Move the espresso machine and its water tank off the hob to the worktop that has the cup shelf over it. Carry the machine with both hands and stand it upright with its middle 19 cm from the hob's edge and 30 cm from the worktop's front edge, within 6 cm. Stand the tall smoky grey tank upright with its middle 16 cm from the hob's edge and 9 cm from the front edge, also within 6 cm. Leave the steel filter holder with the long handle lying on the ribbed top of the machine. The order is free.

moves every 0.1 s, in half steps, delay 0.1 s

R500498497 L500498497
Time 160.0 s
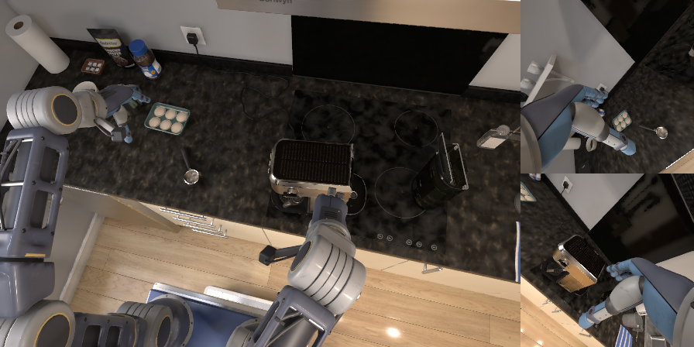C568 R509654278500600500525500597081t513490603i518589604m503590605r489590602e459619187 L415645337500600500475500403081t513510603i518411604m503411605r489410602e402615233

Lt506497501i500497499m500499500
Lt531478501i501492497m500492499r500497499
L498498497t549452489i503479488m500481496r499489496
Lt544430472i504473481m500470487r497477487
Lt511424460i504476481m500471483r496474483
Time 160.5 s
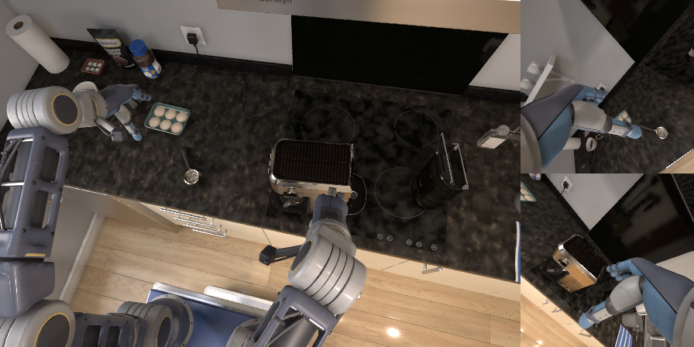C568 R510654278500600499525501597081t513490603i518589604m503590605r489590602e459619187 L415645337500600500475500403078t541493604i519403601m503402604r489406601e402615233

Lt490444468i502486486m500483489
Lt483469482i501497497m500492493r498492493
Lt490489494i500505505r499497497
Lt496502505i498543518m500523514r500509507
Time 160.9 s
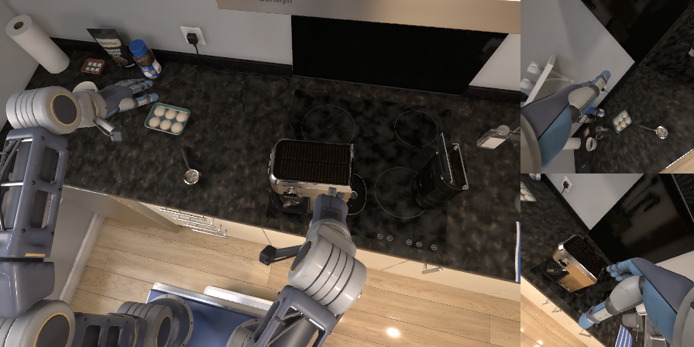C568 R510654278500600499525501597081t513490603i518589604m503590605r489590602e459619187 L415645337500600500475500403027t555418565i522381584m503375590r485381585e402615233

Lt496514513i496576500m501570511r503549517
Lt488522518i495575465m501589478r506583495
Lt480525516i496544455m501568454r506575460
Lr504542449
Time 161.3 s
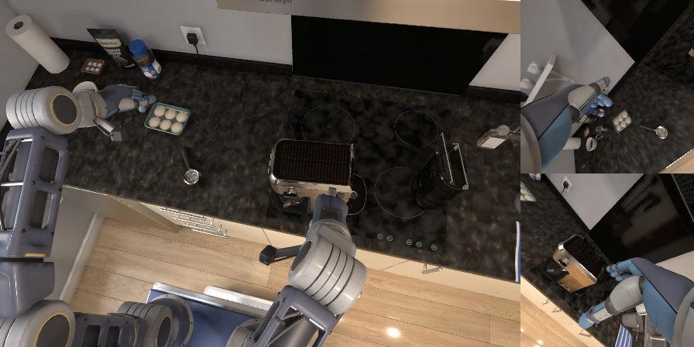C568 R510654278500600499525501597081t513490603i518589604m503590605r489590602e459619187 L415645337500600500475500403000t547427576i519454588m504439601r488427601e402615233

Lt489510504m500504480
Li500500495m500500494
Lt499502501i501499496m500499495r500499496
Rt506503501i500503499m500501500
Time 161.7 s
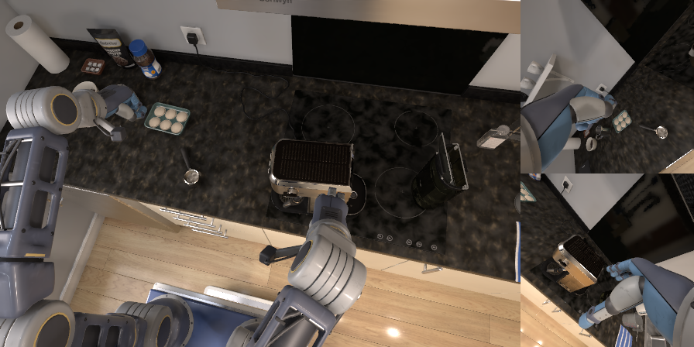C568 R510654278500600499525501597081t513490603i518589604m503590605r489590602e459619187 L415645337500600500475500403000t530444585i517466557m504467558r492469552e402615233

Rt531522501i501508497m500508499r500503499 Lt501501500
Rt549548489i503521488m500519496r499511496 Lt500501500
Rt544570472i504527481m500530487r497524487
Rt512576460i504524481m500529483r496526483 Lt499500500
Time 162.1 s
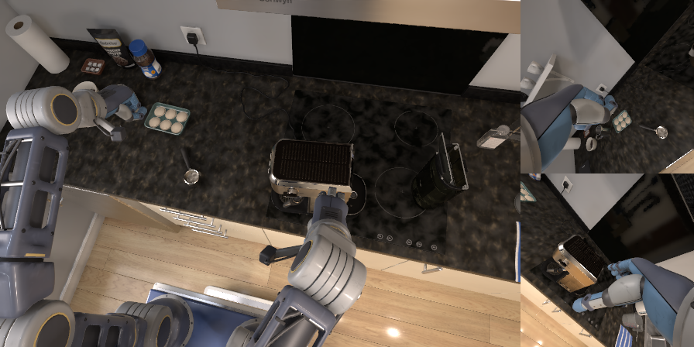C568 R510654278500600499525501597078t541507604i519597601m503598605r489593601e459619187 L415645337500600500475500403000t530445586i518465553m504466554r492468549e402615233

Rt490556468i502514486m500516489
Ri501505494m501508493r498510490
Rt488512493m501505495r499505495
Rt492505498i500500499
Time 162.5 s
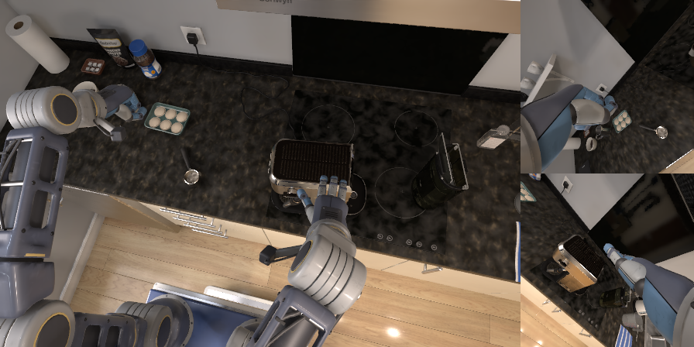C568 R510654278500600499525501597027t555582565i522619584m503625590r485619585e459619187 L415645337500600500475500403000t529445586i518465553m504466554r492468549e402615233

R499500498501500502500i500500499r500501499 L502502496502502499500
R501502502501502504500m500501499 L505508496
R505508506502504506500i500501499 L509516495503506495500
R510512510503504510500i501504495 L515526496505510494500
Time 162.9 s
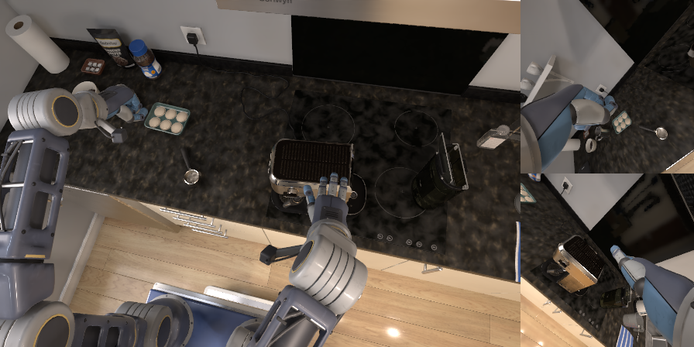C568 R510654278499600500525500597023t548587563i522617586m504629586r485622582e460619188 L415645337500600500475500403000t529445586i518465553m504466554r492468549e402615233

R514516515504506515500 L519538495505514491500
R516518520504508518500 L523548494509518488500
R518524524506510521500 L531558494510522484500
R524528527507512525500 L535566493512526483500
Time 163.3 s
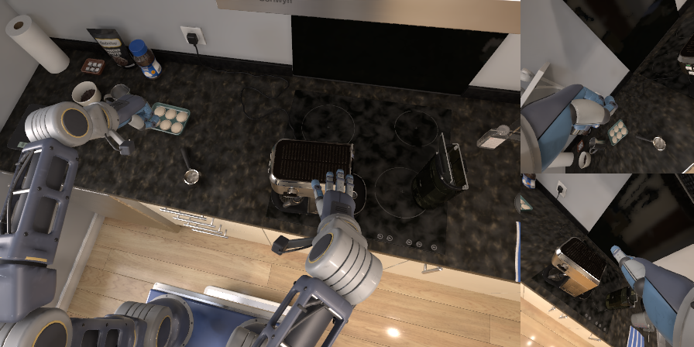C568 R512658282490599502529501596024t547587563i522618585m504629585r485622582e462617192 L419652337506600504467506406000t529445586i518465553m504466554r492468549e402615230

R526532530507512528500 L538572493512528483500
R527532532507512528500 L538576493514528482500
R526534533507514528500 L541578494514528482500
R526534533507514528500 L541578494514528482500
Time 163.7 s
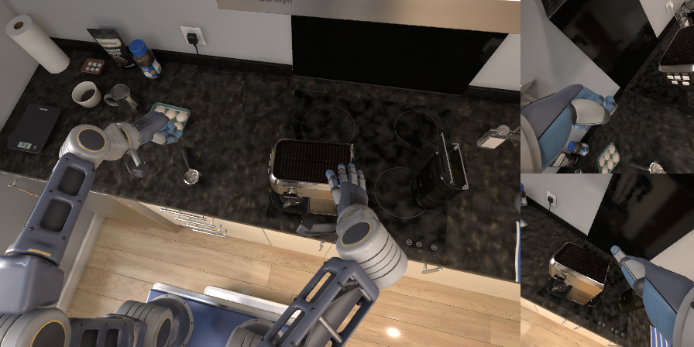C568 R517665290469595509537504593024t547587563i522618584m504629585r485622582e468615202 L429670336522597511449521417000t529445586i518465553m504466554r492468549e401615231

R526534530508512529500 L541578494514530479500
R526534530508512529500 L539578495514530479500
R526536533507514528500 L540576496515530481500
R526536533507514528500 L540576496515528481500
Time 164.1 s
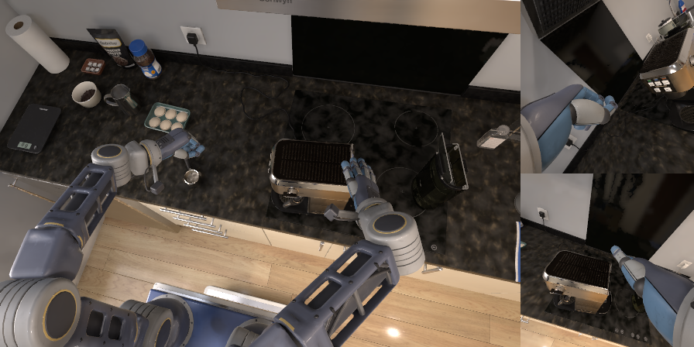C568 R522672298450585517545508589024t547587563i522618584m504629585r485622582e474615215 L438687335539591513436536432000t529445586i518465553m504466554r492468549e403616242

R525534532508514529500 L539578495515528481500
R525534532508514529500 L541578494514530482500
R525534532507512528500 L541578494514530482500
R526536530507512528500 L540580496514530482500
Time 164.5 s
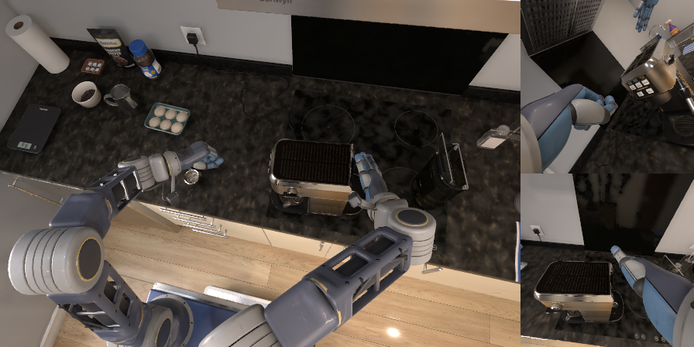C568 R527680306435571527552515584024t547587563i522618584m504629585r485622582e481617229 L448704334554583512430552451000t529445586i518465553m504466554r492468549e407621262

R523538530508514529500 L540580496514530482500
R521542530508514529500 L540580496514528479500
R515548526508514529500 L540578496514528479500
R511556524507514528500 L542578495514530482500
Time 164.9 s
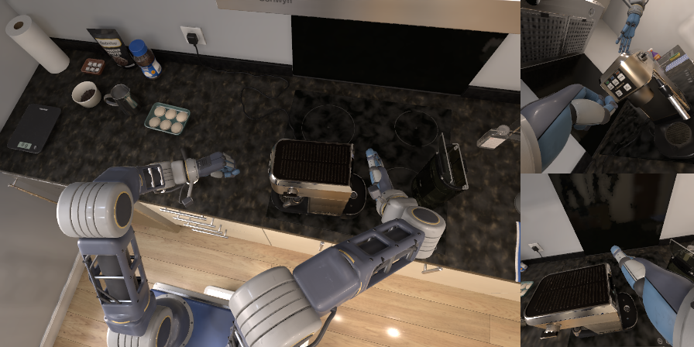C568 R532687312426557536555521581024t547587563i522618584m504629585r485622582e490622241 L456719334566575508430564470000t529445586i518465553m504466554r492468549e410635286

R504560522507512528500 L541578494514528482500
R502562519507512528500 L539576495512526483500
R498562514507512525500 L536568497510524484500
R496560508506510521500 L532558498509522485500
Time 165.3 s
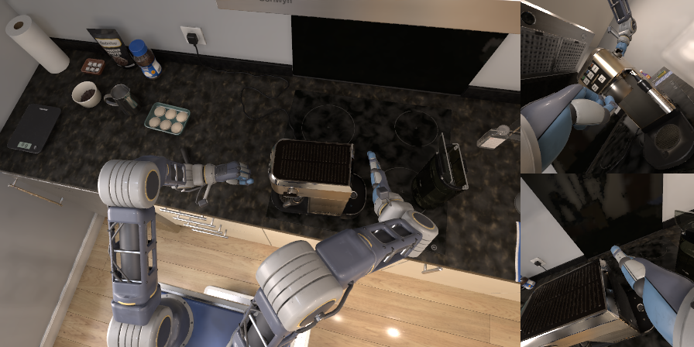C568 R534701319419535547557531576024t547587563i522618584m504629585r485622582e498629250 L467739333577563498437577494000t529445586i518465553m504466554r492468549e413655303

R493550508505508516500 L525548496509518488500
R494540505504506515500 L520538497508514491500
R495530504503504510500 L514528499505510494500
R496520501501504507500 L509518498503508495500
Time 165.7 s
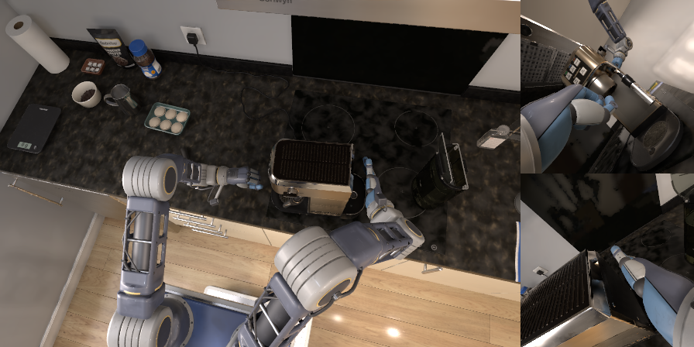C568 R533712321418522553557536574024t547587563i522618584m504629585r485622582e504635256 L473749333582556491444583508000t529445586i518465553m504466554r492468549e415670311

R497508500 L503508498
R499502498
hold
hold
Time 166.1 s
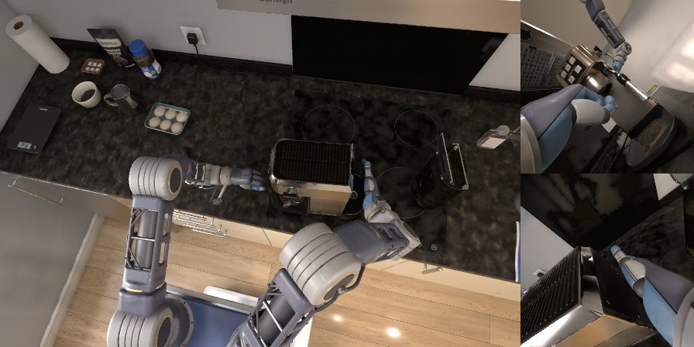C568 R533715322418519554557538573024t547587563i522618584m504629585r485622582e506637258 L474752333583554489447584511000t529445586i518465553m504466554r492468549e416674313

hold
hold
R498496497
L498496497
R498496497
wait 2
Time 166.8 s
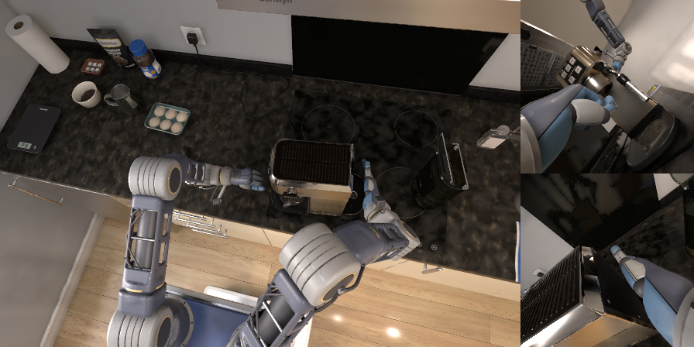C568 R532714322418520554558538573024t547587563i522618584m504629585r485622582e506637257 L474752332583554489447584511000t529445586i518465553m504466554r492468549e416674313

L502498499
R498498497 L512498496
R494500499 L525498493
R490500500 L545498490e529502495
R484500500 L564498488e542504492
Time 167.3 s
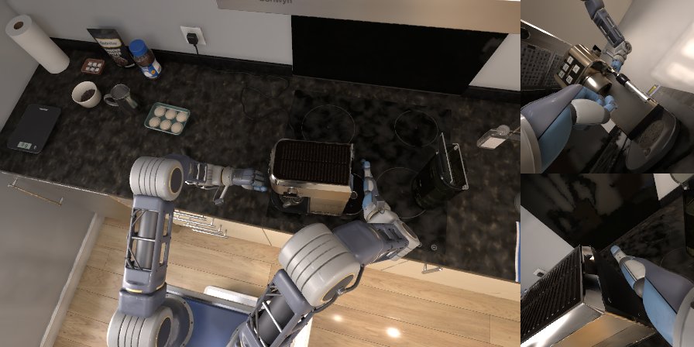C568 R532714322418520554558538573024t547587563i522618584m504629585r485622582e505637257 L477752332583554489447584511000t529445586i518465553m504466554r492468549e417674312

R484500500 L577500485
R483500501 L582498484
R483500501 L580498486
R484500500 L573498486
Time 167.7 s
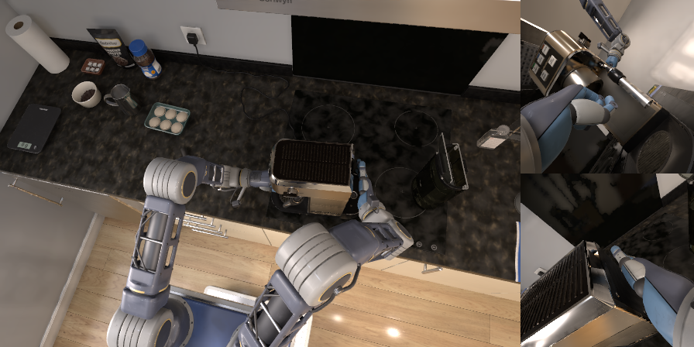C568 R529715322418519554557538573024t547587563i522618584m504629585r485622582e504636257 L493752330583554489447584511000t529445586i518465553m504466554r492468549e426675311

R486498498 L563492486
R487498500 L545492490
R487498500 L529490495
R489498499 L518486496
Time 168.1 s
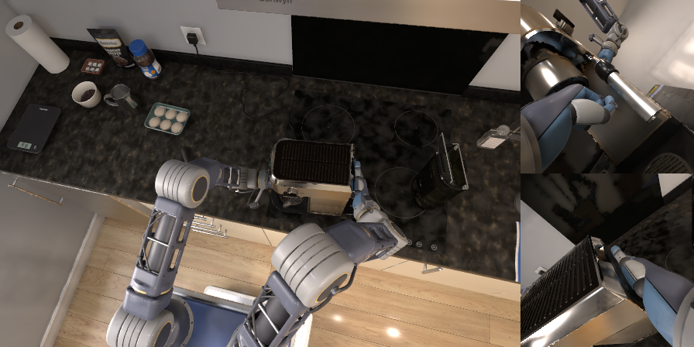C568 R526715323418520555558538573024t547587563i522618584m504629585r485622582e503635257 L506752327583554489447584511000t529445586i518465553m504466554r492468549e433676309

R489498499i500502497 L508482497
R488498501 L505480496
R486498501i500501498 L506474495
R483498501i500501498 L507470492
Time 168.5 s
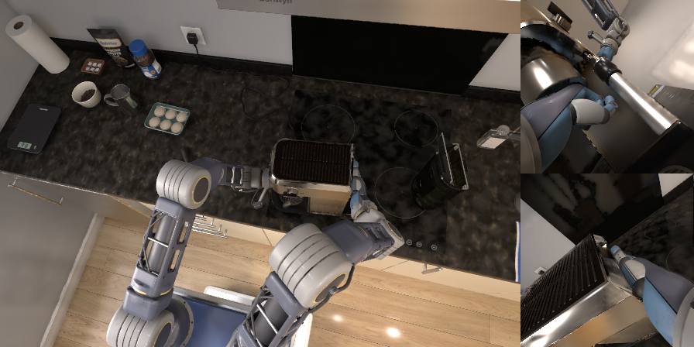C568 R525715323419520555558538572025t547587563i523620582m504629585r485622582e502634257 L508750328583554489447584510000t529445586i518465553m504466554r492468549e433675308

R481492502i500501498 L508464491i500500501
R480486503i500501497 L511454494i499500502
R480478503i500501497 L511446494
R478474502i501501497 L511444494i500499502
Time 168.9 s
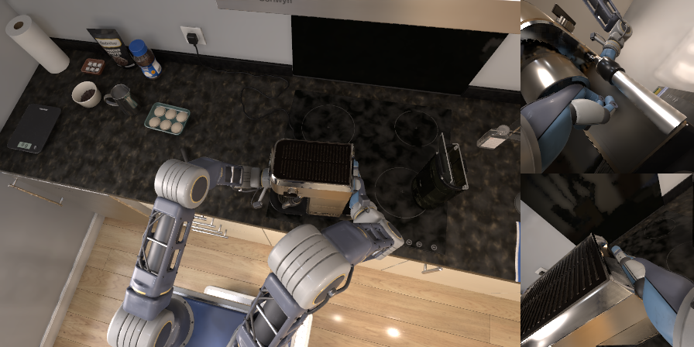C568 R524714323419519555558538572024t545588562i522620582m504629585r485622582e501634256 L508747327585552489449585510000t529445586i517466552m504466554r492468549e432674308

R480472503i501500497 L512444496
R478472504t503499501i501497500 L513446495t499499500
R480480503t503498501i501500498 L513454495i501498502
R480488503t503498501i501500498 L513462495t498498500m501499500
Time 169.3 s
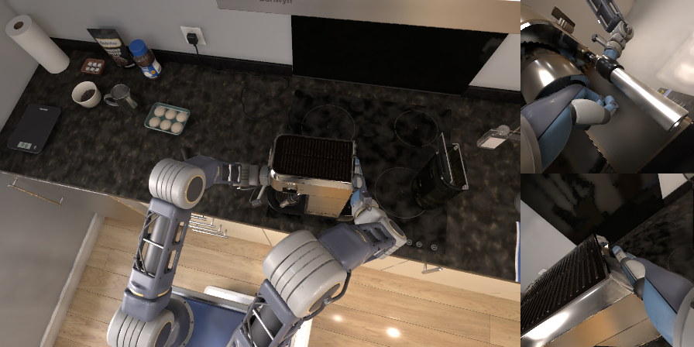C568 R524708322419519555558539572024t545588562i522620580m504629585r485622582e499631253 L508741327585551488450586510000t530446585i517465553m504467554r492468549e431669307

Rt502498501 L513468495
R478496504t502498502i500499502
Li500499503
Rt501499502
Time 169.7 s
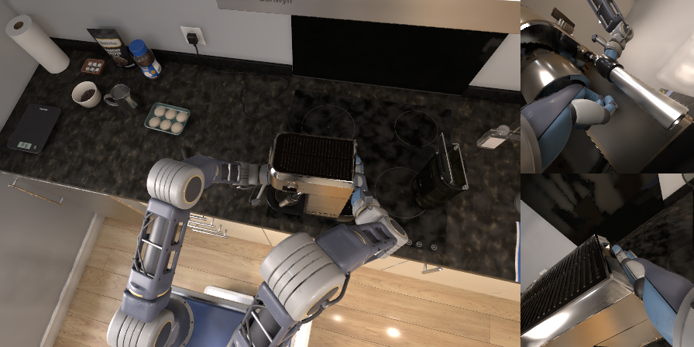C568 R524707322419519555558538572024t547588561i523620579m504629585r485622582e498630252 L508740327585551488450586510000t529445585i517465553m505466553r492468549e431668306

Rt502498502
Rt503497502m499499501 Lt498499501
R476498508i499499502 L510472500m499500501
R470498513500496497500t503497502e484500512 L504472505503498510500t498500502e508468481
